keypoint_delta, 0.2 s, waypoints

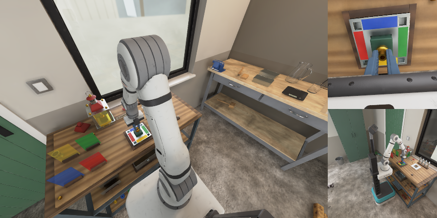R -181 604 439, 1 100 -1, 81 0 59, 15. Base. Camera 707, 0 70 72, 100 0 0

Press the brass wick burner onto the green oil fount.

R500504499511500509488500492 B500500500
